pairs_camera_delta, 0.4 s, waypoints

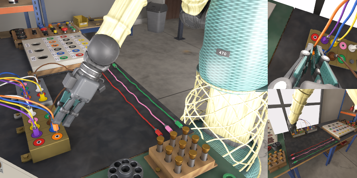R -206 83 681, -53 83 16, -47 -45 76, 8. Base. Camera 531, 0 -86 -51

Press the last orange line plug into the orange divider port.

position x=-1 y=+9 z=+5 rotation rx=-1.0 ry=+0.1 rz=-1.1 grip=-8 | base forward=+0 left=+0 turn_left=+0.0
